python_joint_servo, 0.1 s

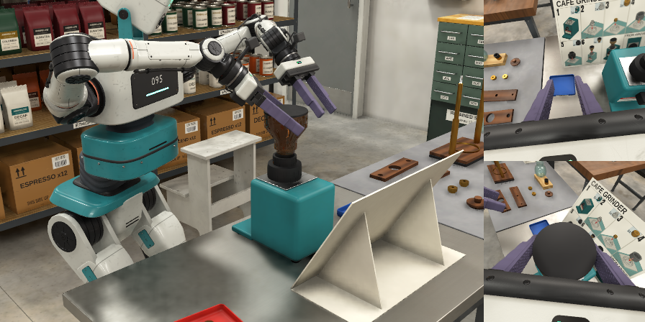R joints 127 35 -111 107 -93 43 44, 571 -29 319, 62 44 -65, 58 -81 0, 105. L joints 124 60 -109 120 74 -57 -128, 560 210 287, 72 -19 -67, -26 -97 0, 44. Torso joints 271. Base. Camera 1128 -1237 729, -47 81 -36, 87 50 -1
right.servo_j([2.220, 0.614, -1.943, 1.861, -1.631, 0.746, 0.774])
right.gripper.move(0.105)
left.servo_j([2.163, 1.053, -1.902, 2.089, 1.283, -1.003, -2.231])
left.gripper.move(0.044)
torso.move(0.271)
base.move(0.000, 0.000, 0.000)

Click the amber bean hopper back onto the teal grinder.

right.servo_j([2.216, 0.618, -1.947, 1.870, -1.647, 0.741, 0.786])
right.gripper.move(0.095)
